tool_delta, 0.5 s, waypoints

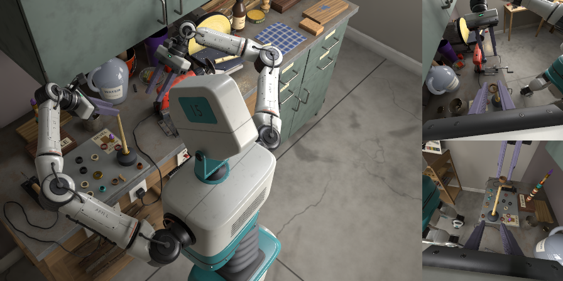R -178 1179 1160, -46 75 -48, -73 0 69, 44. L -309 1135 1045, 53 71 46, 66 0 -75, 27. Base. Camera 1436, 2 78 63, 100 -2 0

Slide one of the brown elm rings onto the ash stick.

R500500501 L511502513500501501473 B500500499
